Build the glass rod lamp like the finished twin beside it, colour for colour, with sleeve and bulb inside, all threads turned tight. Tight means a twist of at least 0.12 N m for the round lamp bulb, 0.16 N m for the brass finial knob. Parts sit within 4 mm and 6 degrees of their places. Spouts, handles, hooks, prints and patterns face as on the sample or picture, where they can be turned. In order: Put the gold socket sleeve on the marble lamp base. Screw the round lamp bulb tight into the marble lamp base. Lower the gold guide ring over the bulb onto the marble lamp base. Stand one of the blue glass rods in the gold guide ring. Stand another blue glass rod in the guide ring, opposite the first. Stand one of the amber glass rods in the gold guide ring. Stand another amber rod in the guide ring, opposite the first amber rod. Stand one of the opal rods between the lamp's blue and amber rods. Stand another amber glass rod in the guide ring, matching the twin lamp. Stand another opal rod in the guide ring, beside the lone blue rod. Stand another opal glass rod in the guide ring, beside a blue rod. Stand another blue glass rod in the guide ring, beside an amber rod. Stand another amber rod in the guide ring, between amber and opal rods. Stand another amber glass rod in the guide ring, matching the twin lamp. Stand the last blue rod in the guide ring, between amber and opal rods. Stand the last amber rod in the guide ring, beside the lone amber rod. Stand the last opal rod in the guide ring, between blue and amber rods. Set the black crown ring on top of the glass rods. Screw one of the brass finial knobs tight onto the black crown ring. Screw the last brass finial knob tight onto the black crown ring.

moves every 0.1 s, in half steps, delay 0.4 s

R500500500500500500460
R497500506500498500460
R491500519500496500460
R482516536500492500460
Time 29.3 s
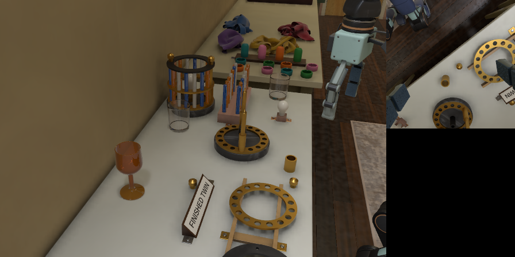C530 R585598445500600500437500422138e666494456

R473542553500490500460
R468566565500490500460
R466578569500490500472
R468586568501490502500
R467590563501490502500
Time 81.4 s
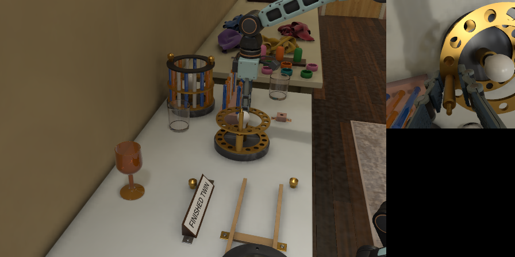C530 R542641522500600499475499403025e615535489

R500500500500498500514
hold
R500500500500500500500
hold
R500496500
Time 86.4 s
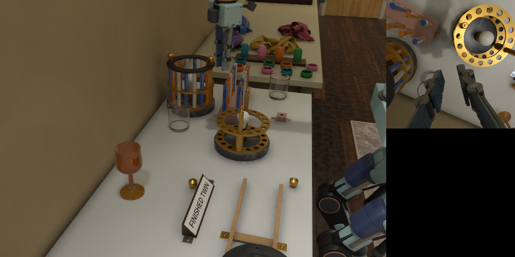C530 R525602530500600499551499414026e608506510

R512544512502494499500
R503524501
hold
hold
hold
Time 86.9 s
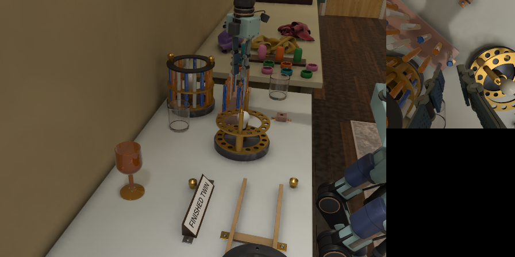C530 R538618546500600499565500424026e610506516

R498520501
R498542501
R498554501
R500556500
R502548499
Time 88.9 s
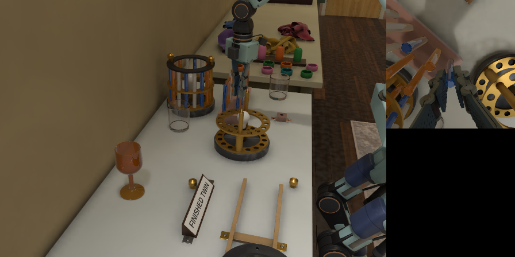C530 R538634546500600499565500424013e603511519

R518418480500484500500
R537416455500476500500
R553420432499470498500
R557432411499466498500
R552446398499464498500
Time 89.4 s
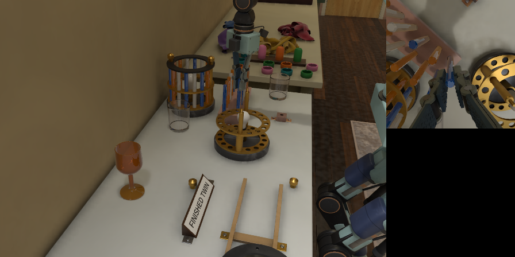C530 R540620544499600499570500429012e611505515

R539460385499462498500
R527474380499464498500
R512498393499468498500
R503516417499472498500
R500530452499480498500
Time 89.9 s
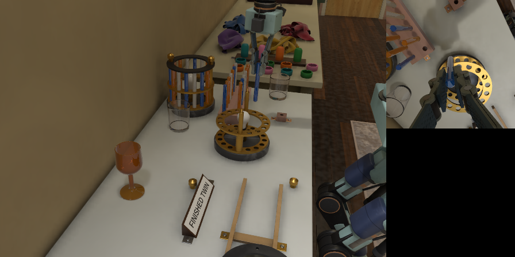C530 R554603519499600500589501454012e632494503

R498534480497488499500
R498522497498496501500
hold
hold
hold
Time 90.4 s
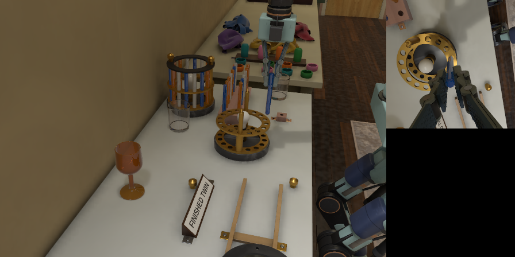C530 R555607501500600500597500475012e632494500

R500514500
R499528498502500499500
R499538498
R499542498501500502500
R500546500
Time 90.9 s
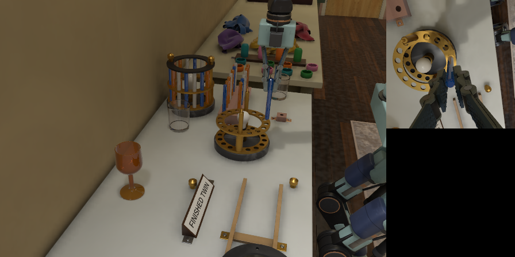C530 R555609501500600499597500475012e631494500

R501548502
R501548502
R500544500
R500534500
R502524499
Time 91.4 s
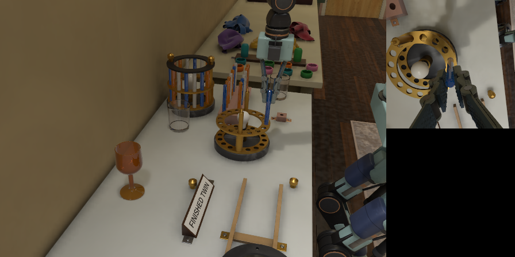C530 R555621500500600500597500475012e625496502

hold
R500502500
hold
hold
R500502500500500500513
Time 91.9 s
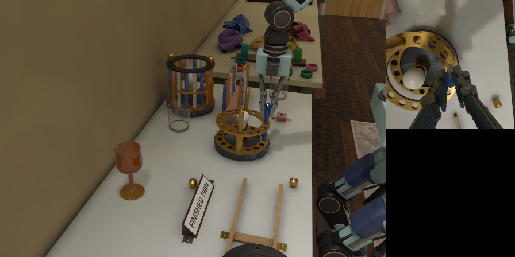C530 R555629500500600500597500475012e620499502

hold
hold
hold
hold
hold
R500484500
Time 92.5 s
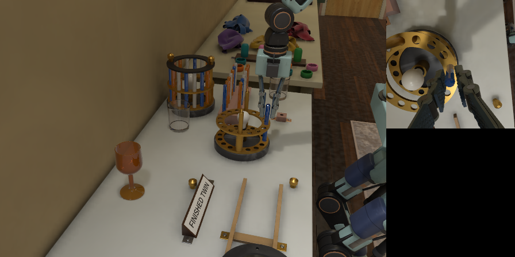C530 R555630500500600500597500475026e619499503

R500456500
R497434506
R492428514
R477436539499502498500
R457452574499504498500
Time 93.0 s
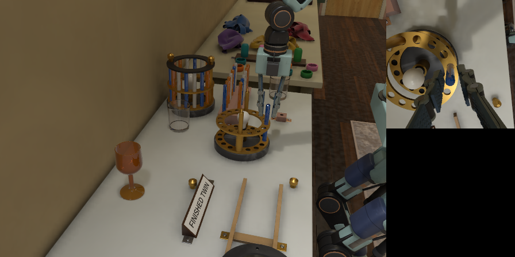C530 R555625500500600500597500475026e622497502

R442472599499506498500
R435492610500506500500
R432508614
R434520613500504500500
R439534605500506500500e431548545
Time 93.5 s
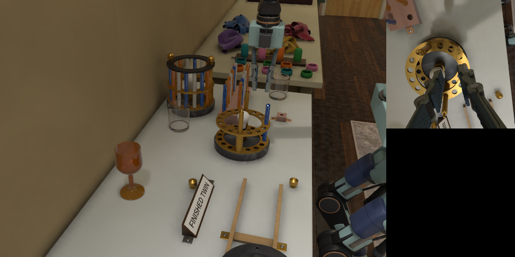C530 R547610515500600500596500473026e623497506

R444550598
R457564569501502502500
R477572536502502503500
R491570512502502503500
R499562503
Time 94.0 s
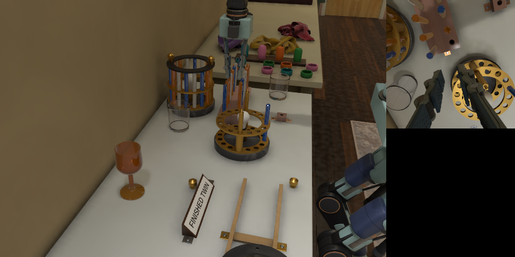C530 R529617544501600498595498469026e604510519

R500544500
R501520497
R501504497
hold
hold
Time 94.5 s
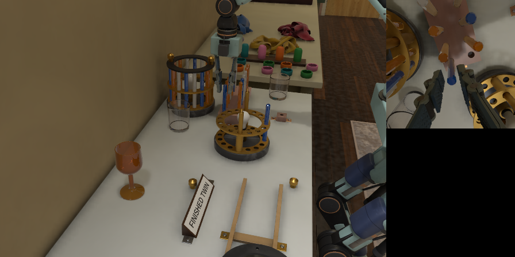C530 R526635549500600499595499467026e597518524

R500500500500500500474
hold
hold
hold
hold
hold
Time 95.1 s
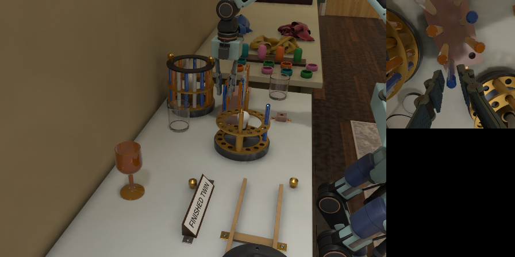C530 R526635549500600499595500467019e597518524

hold
hold
R500488500
R500468500
R498448497
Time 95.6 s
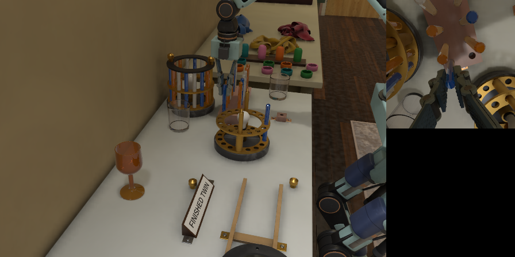C530 R526635549500600499595500467013e597518524

R498436489
R496430470500498500500
R490426443500496500500
R486428420500494500500
R484438405
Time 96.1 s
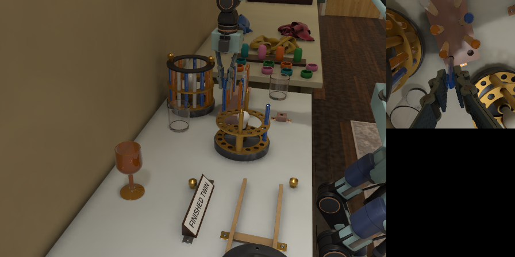C530 R526625548500600499595500467012e600514522

R484452398499496498500
R483464396499494498500
R485478407500494500500
R489496425500496500500
R492512451
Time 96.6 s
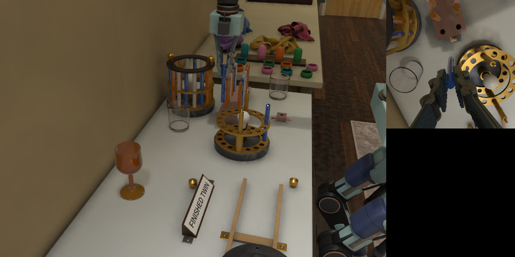C530 R523607527500600499596500471012e605508512

R497524479497498499500
R499524494
hold
hold
hold
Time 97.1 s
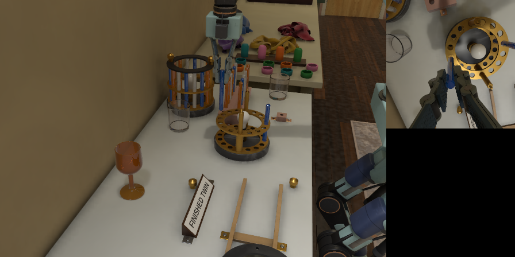C530 R520608509501600499597499475012e603508506

hold
R501514502503500501500
R501528502
R500538500
R500542500
R500546500
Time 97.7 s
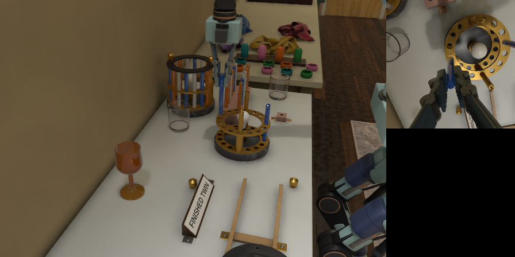C530 R520609509500600499597500475012e603508506

R500548500
R502548499
R502544499
R500534500
R501524502
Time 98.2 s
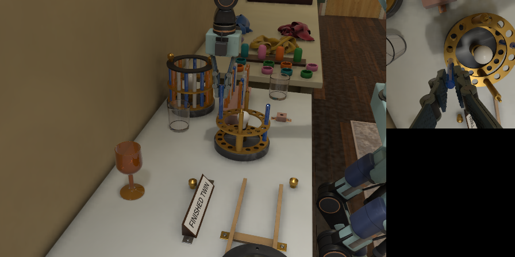C530 R520621509500600500597500475012e599511507

hold
R500502500
hold
hold
R500500500500500500513
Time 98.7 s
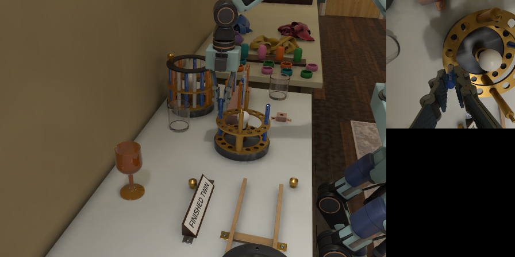C530 R521630509500600500597500475013e596514507

hold
hold
hold
hold
hold
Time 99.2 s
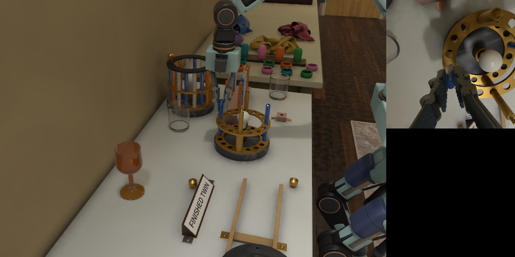C530 R521630509500600500597500475016e596514507

R500486500
R500462500
R502444503500502500500
R503442510500508500500
R514452531500516500500
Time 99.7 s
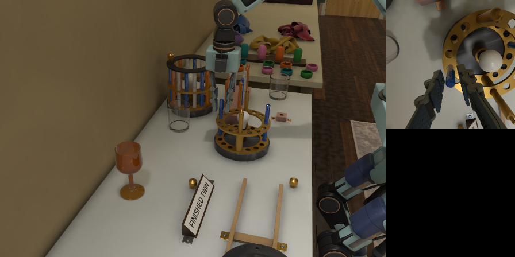C530 R521629509500600500597500475026e597513507

R528466564500526500500
R543480593500532500500
R550494605499536498500
R550504610499538498500
R551514611500538500500
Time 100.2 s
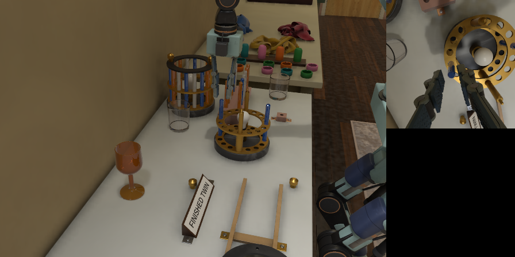C530 R524615517499600500593501464026e604508508

R546524603500536500500e507504524
R540536588500532500500
R527548563502526499500
R516558535502516499500
R505562509500508500500
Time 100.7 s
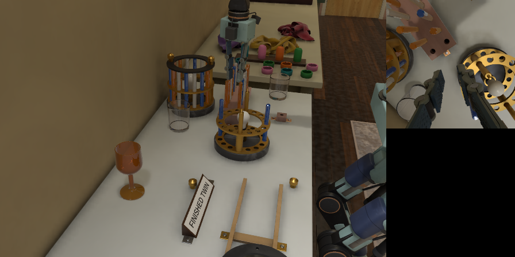C530 R536616543500600499577500437026e609506516

R501556502
R500540500
R499518498
hold
hold
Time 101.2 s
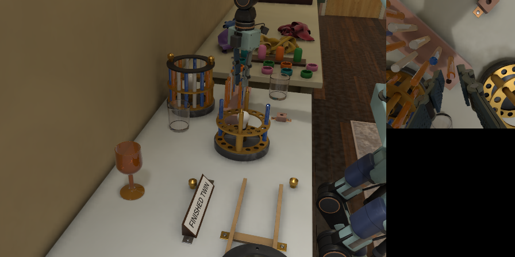C530 R541632555500600499565499424026e605511521

hold
R500500500500500500474
hold
hold
hold
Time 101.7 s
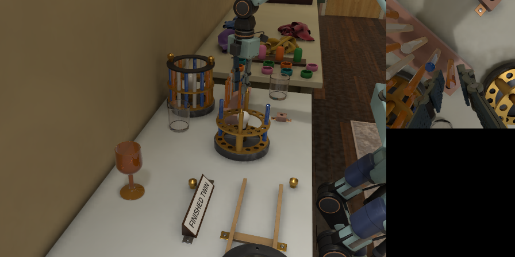C530 R541634555500600499565500424026e604512522

hold
hold
R500488500
R500464500
R495440496
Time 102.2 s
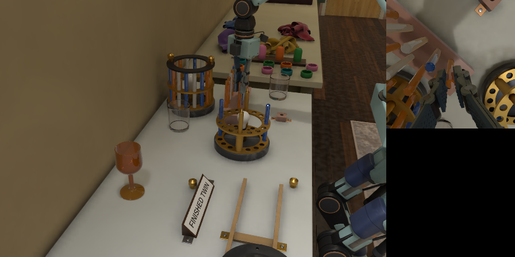C530 R541635555500600499565500424013e604512522

R489426485500502500500
R475420466500504500500
R460420440501506497500
R453426416501506497500
R455436403500506500500
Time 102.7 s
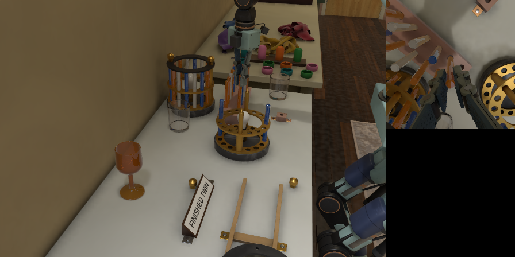C530 R540623553499600499565500424012e608508519

R468446394498508501500
R483456387498508501500
R502464381500508500500
R525472381500508500500
R547486389498508501500
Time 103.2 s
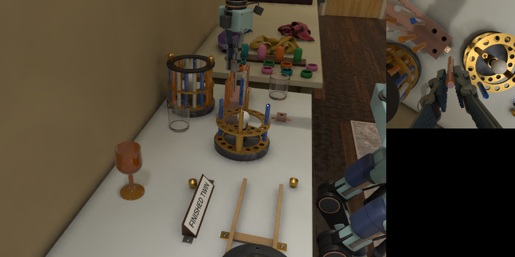C530 R529603528500600500559500420012e610505509

R562500396497506499500
R566516411499506498500
R558534433499506498500
R543544459
R520542483499502498500
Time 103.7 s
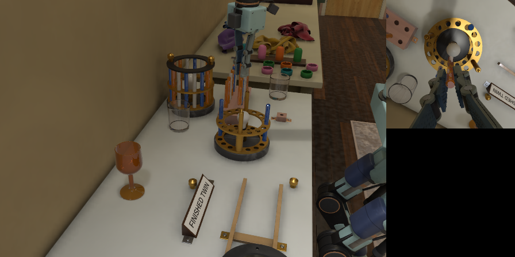C530 R540599497500600500554500416012e621498498

R505530497
R500514500
hold
hold
R498514501499502503500
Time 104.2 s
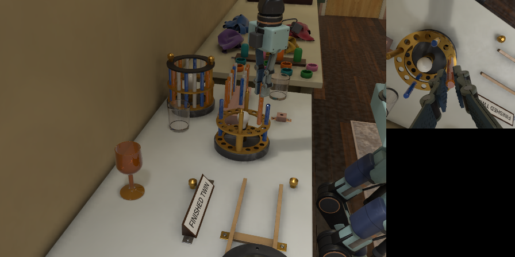C530 R547608490501600500551499414012e625496495

R498528501
R500538500
R500540500
R500544500
R500548500
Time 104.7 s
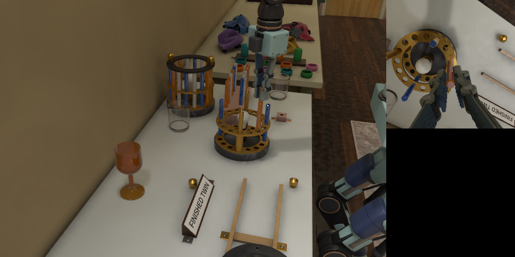C530 R547612490499600499551500414012e624497496

R500548500
R502544499
R502534499
R500524500
hold
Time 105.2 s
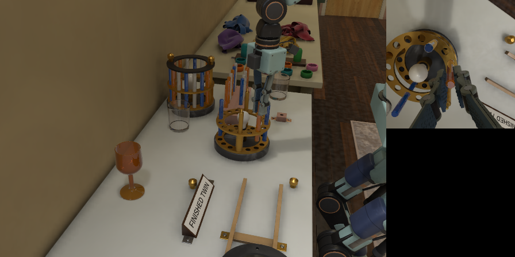C530 R547625490500600499551500414012e617500496

R500502500
hold
hold
R500500500500500500513
hold
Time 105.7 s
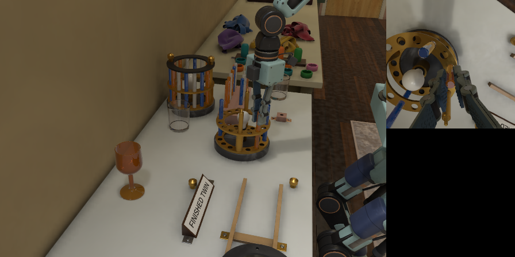C530 R547629490499600499551500414012e614501495

hold
hold
R500486500
R500458500
R499436505500498500500
R496430516
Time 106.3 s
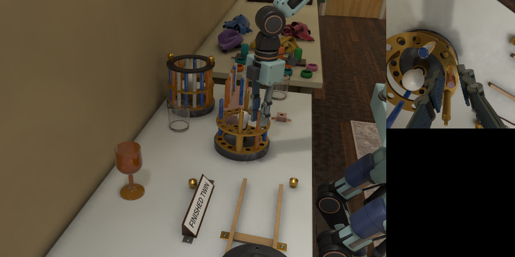C530 R547629490499600499551500414026e614501495

R489438544500496500500
R478452582500494500500
R472470611501492497500
R468486623501492497500
R466498624500490500500
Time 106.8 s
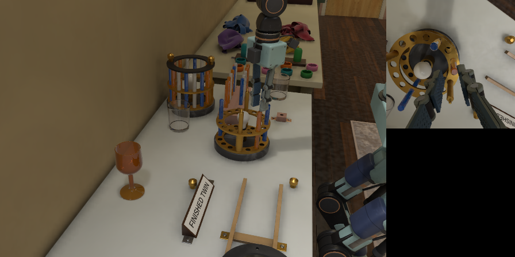C530 R546614494499600500552500415026e622498497

R465506627501490502500
R467516626500492500500
R467524626500492500500
R469534618503492501500
R472546607503492501500e451546547
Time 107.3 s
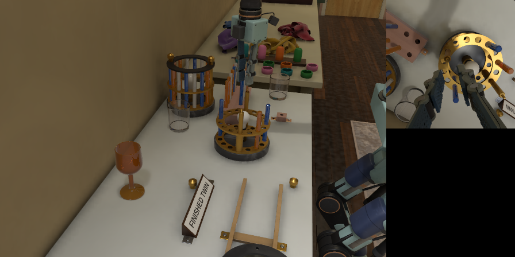C530 R536611530500600499560499420026e614502507

R479558579501494502500e458544539
R488568542501496502500
R495566515
R498560501
R501544497
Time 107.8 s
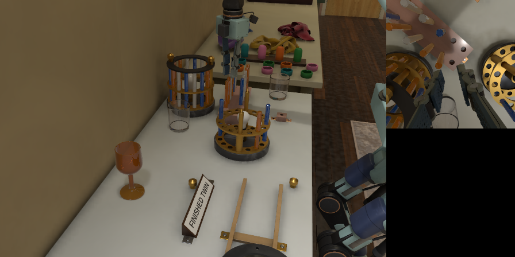C530 R529623557500600498565498424026e601514521

R501522497
hold
hold
hold
R500498500500500500474
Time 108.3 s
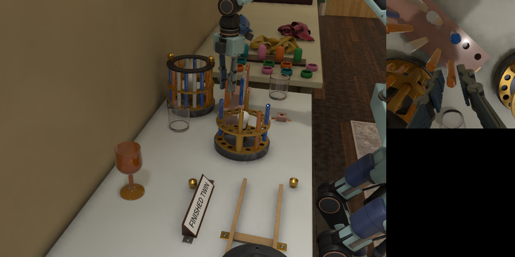C530 R529635558500600499565499424026e596519524

hold
hold
hold
hold
hold
hold
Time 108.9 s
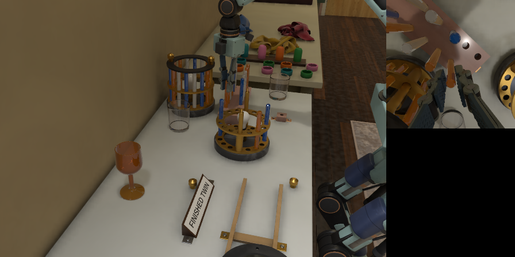C530 R529634558500600499565499424013e597519524

hold
R500488500
R500464500
R499440491500502500500
R500426477500504500500
